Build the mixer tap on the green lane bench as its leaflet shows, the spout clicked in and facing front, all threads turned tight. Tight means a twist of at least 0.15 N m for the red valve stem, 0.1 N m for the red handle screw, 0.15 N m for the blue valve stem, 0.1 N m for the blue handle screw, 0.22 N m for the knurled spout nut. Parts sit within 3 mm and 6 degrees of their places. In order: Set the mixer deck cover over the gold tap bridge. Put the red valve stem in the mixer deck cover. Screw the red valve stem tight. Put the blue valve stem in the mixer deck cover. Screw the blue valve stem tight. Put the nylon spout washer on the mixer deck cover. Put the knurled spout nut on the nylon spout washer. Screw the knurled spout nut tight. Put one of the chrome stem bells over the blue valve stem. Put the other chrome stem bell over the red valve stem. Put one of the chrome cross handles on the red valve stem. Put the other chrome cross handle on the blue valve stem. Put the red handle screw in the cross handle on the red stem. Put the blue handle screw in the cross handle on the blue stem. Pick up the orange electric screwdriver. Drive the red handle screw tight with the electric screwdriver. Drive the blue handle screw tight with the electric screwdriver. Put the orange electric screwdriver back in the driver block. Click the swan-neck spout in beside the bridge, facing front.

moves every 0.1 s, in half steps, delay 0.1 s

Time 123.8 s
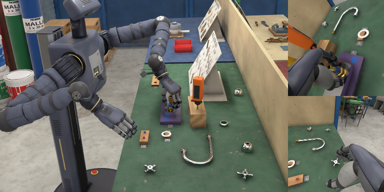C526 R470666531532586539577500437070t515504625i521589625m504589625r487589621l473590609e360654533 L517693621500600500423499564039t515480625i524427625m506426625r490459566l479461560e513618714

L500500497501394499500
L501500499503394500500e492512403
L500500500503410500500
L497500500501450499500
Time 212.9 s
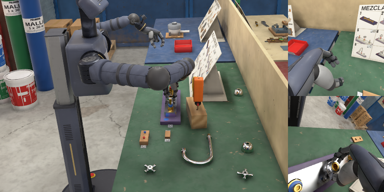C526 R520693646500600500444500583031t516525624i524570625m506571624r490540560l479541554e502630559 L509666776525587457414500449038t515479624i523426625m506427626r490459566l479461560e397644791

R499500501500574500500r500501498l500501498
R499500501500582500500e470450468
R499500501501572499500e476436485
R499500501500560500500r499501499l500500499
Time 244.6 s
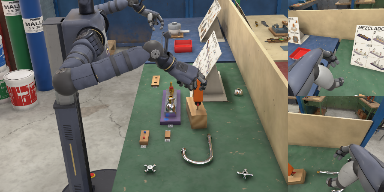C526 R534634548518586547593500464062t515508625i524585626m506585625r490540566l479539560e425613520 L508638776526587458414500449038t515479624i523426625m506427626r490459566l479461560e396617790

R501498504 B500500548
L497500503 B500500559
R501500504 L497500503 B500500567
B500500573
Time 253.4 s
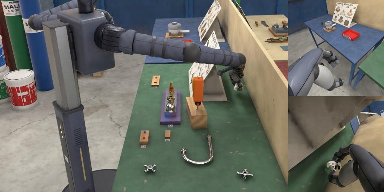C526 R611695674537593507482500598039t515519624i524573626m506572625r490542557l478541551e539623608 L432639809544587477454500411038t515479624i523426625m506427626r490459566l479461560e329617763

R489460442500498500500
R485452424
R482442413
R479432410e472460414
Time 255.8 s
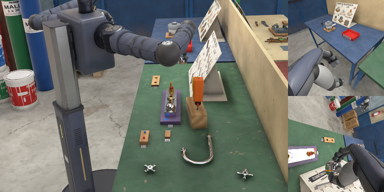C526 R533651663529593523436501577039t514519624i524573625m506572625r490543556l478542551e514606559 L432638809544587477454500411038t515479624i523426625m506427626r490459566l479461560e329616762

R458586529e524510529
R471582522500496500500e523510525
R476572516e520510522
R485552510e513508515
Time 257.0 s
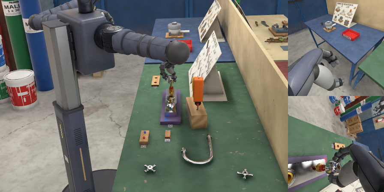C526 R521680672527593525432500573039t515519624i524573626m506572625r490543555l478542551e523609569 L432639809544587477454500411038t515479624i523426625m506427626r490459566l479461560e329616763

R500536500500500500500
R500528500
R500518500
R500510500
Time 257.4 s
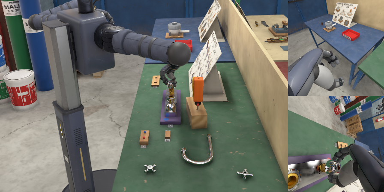C526 R521686672527593526432500573040t515518624i524573626m506572625r490543555l478542551e524611570 L432639809544587477454500411038t515479624i523426625m506427626r490459566l479461560e329616762

Rt501514498i499493499m500494499
Rt502516497i499492498m500493498
Rt502518497i499491498
Rt503518497
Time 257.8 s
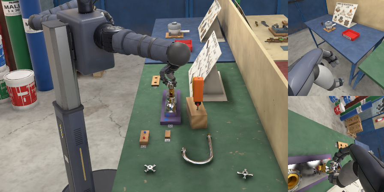C526 R521687672528592526432500573039t514518624i523573625m506572625r490543555l478542551e524611570 L432639809544587477454500411038t515479624i523426625m506427626r490459566l479461560e329616762

hold
R501504499
R501500499
R503500500
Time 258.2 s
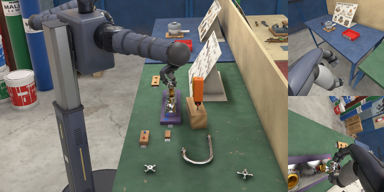C526 R521686672528593526432500573039t515518624i523573625m506572625r490543555l478542551e524611570 L432639809544587477454500411038t515479624i523426625m506427626r490459566l479461560e329616762

hold
R501500501t501515497i500493499m500494498
Rt501513498i500494499m500495499
hold
R499500501
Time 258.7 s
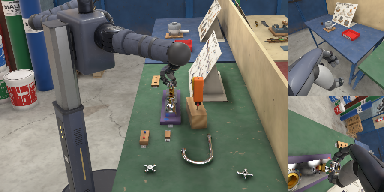C526 R521686672527593526432500573039t515518624i524573625m506572625r490543555l478542551e524611571 L432639809544587477454500411038t515479624i523426625m506427626r490459566l479461560e329617763

hold
R497500500
hold
hold
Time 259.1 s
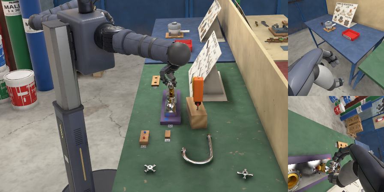C526 R521686672528593526432500573039t515518624i524573625m506572625r490543555l478542551e524611571 L432639809544587477454500411038t515479624i523426625m506427626r490459566l479461560e329617763

R499500499
hold
R500500497
hold
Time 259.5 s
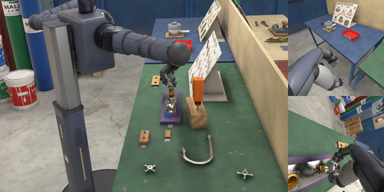C526 R521686672527593526432500573039t515518624i524573625m506572625r490543555l478542551e524611570 L432639809544587477454500411038t515479624i523426625m506427626r490459566l479461560e329616763

R503500497
R503500500
R503500503
hold
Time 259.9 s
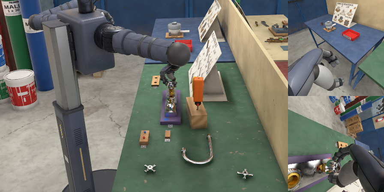C526 R521687671527593526432500573039t515518624i524573625m506572625r490543555l478542551e524611570 L432639809544587477454500411038t515479624i523426625m506427626r490459566l479461560e329617763

hold
R499500501
R499502501
hold
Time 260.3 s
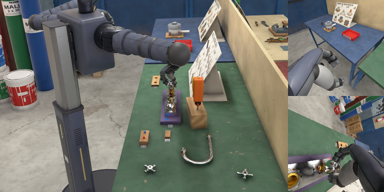C526 R521687672527593526432500573040t515518624i524573625m507572625r490543555l478542551e524611570 L432639809544587477454500411038t515479624i523426625m506427626r490459566l479461560e329616763

R500504500
hold
R500502500
hold
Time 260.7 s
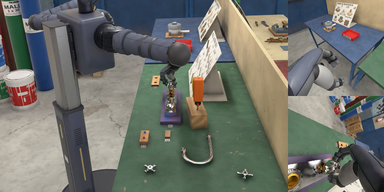C526 R521687672527593526432500573039t515518624i524573625m507572625r490543555l478542551e524611571 L432639809544587477454500411038t515479624i523426625m506427626r490459566l479461560e329616763

hold
R500506500
R500510500
R500516500
R500520500
R499522499i499494499
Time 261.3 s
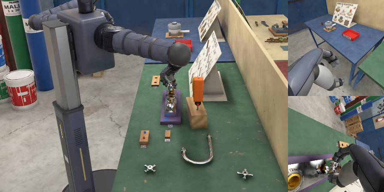C526 R521689672528593526432500573039t515518624i524573625m506572625r490543555l478542551e524612571 L432639809544587477454500411038t515479624i523426625m506427626r490459566l479461560e329616763

R500526500t503516498i499493499m500495499
Rt503518497i499492499m500493498
Rt503520497
Ri498491498
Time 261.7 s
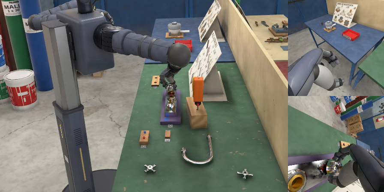C526 R521692671528593526432500573041t515517625i524573625m506572625r490543555l478542551e525613572 L432639809544587477454500411038t515479624i523426625m506427626r490459566l479461560e329617762

Rt500519496
Rt500514498i499493499m500494499
Rt500505500i500498500m500498500
R501500501t500499500i501501500m500501500
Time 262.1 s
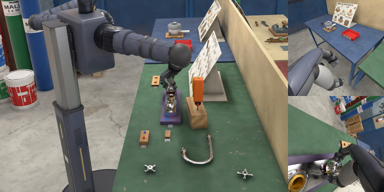C526 R521693672527593526432500573041t515517625i524573625m506572625r490543555l478542551e525613572 L432638809544587477454500411038t515479624i523426625m506427626r490459566l479461560e329617763

Rt500498500i500502500m500502500
Rt500497500i500504500m500504500
Rt500497500i500505500m500505500
Rt500494500i500510500m500510500r500498504l500499504
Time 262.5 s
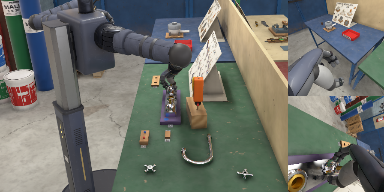C526 R521693672527593526432500573046t515514625i524575626m506574625r490543555l478542551e525613572 L432639809544587477454500411038t515479624i523426625m506427626r490459566l479461560e329616763

Rr500499503l500499503
Rt500497500r500498507l501498506
Ri499501500m500502500r500499504l500499503
R500498500
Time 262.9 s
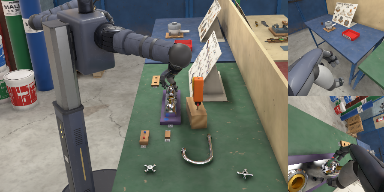C526 R521693672527593526432500573060t515509625i524584626m506583625r490541560l478540554e525613572 L432639809544587477454500411038t515479624i523426625m506427626r490459566l479461560e329616762

R499488499t500501500r500500502l500500502
R497474497r500500502
R497452497r500500502
R497432497r500500502l501500502
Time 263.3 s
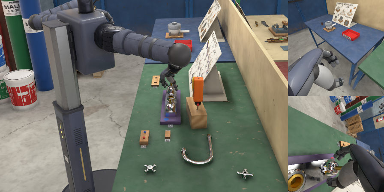C526 R521690671528593526432500573060t515509625i523584626m506584625r490540564l478539558e524612571 L432639809544587477454500411038t515479624i523426625m506427626r490459566l479461560e329616762

R497420497r500500502
R497422497
R499442499
R500464500
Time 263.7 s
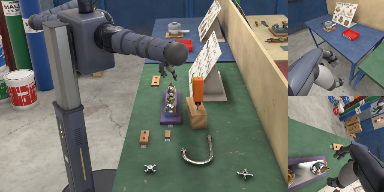C526 R520674671528593526432500573060t515509625i523584626m506584625r490540566l479539559e521609566 L432639809544587477454500411038t515479624i523426625m506427626r490459566l479461560e329616763

R501484501
hold
R500500500
hold
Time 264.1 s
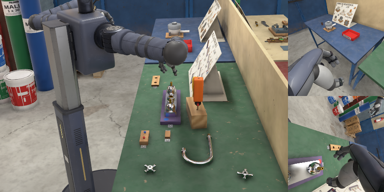C526 R520669671527593526432500573060t515509625i523584626m506584625r490540566l479539560e520608566 L432639809544587477454500411038t515479624i523426625m506427626r490459566l479461560e329617763

hold
B500500494
B500500483
B500500469
L504500499 B500500457
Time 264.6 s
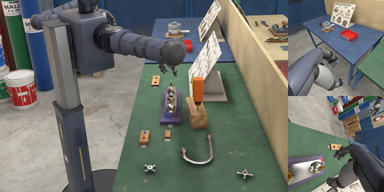C526 R520669668528593525434500575060t515509625i523584626m506584625r490540566l479539560e518608563 L437639808543587476451500413038t515479624i523426625m506427626r490459566l479461560e331617764

R501500496 B500500447
B500500438
B500500431
L501498499 B500500426
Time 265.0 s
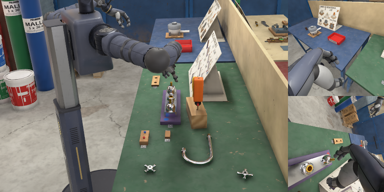C526 R521669649532593520448500585060t515509625i523584626m506584625r490540566l479539560e502608548 L462639802539587469437500422038t515479624i523426625m506427626r490459566l479461560e349616775

B500500423
B500500422
B500500424
B500500427
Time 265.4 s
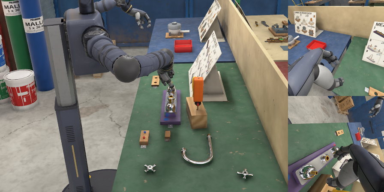C526 R516669625536593512469500595060t515509625i523584626m506584625r490540566l479539560e475608531 L494639787531587461421500439038t515479624i523426625m506427626r490459566l479461560e377616787

B500500433
B500500441
L499500501 B500500450
B500500461
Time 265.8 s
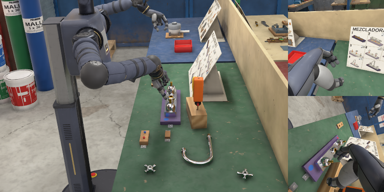C526 R508669605537593505487500599060t515509625i523584626m506584625r490540566l479539560e449608521 L517638769522587456411500455038t515479624i523426625m506427626r490459566l479461560e404616791

B500500473
R500500503 L497500503 B500500486
hold
hold
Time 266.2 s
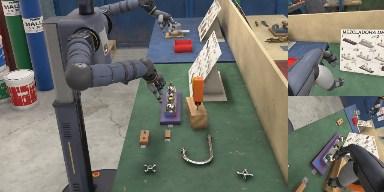C526 R504669599538593502494500600060t515509625i523584626m506584625r490540566l479539560e436608518 L524638761519587454408500461038t515479624i523426625m506427626r490459566l479461560e416616792

L499500501
hold
hold
hold
Rt500499500i500501500
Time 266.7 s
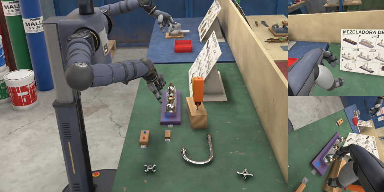C526 R504669599538593502494500600060t515509625i523584626m506584625r490540566l479539560e437608518 L524638762519587454408500461038t515479624i523426625m506427626r490459566l479461560e415616791

Rt500495500i498507500m499490497
Rt500487500i495514500m499471481
Rt500482499i494518499m499464463
Rt501484498i494514498m500473460
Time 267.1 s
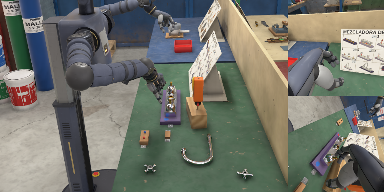C526 R504669599538593502494500600064t515501625i520595626m505563614r490540566l479539560e437608518 L524638762519587454408500461038t515479624i523426625m506427626r490459566l479461560e415616791

Ri498507498m500489471
Rt500496499i498502499m501496488
Rm501498493
Rm501499496
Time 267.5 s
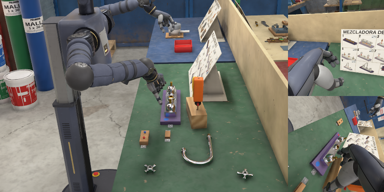C526 R504669599538593502494500600071t515488623i516603625m506544578r490540566l479539560e437608518 L524638762519587454408500461038t515479624i523426625m506427626r490459566l479461560e415616791

hold
R499502496500504500500t500508502i499492501
R497502489500512503500t500512502i499488501
R494506475502524507500t500512501i500490500
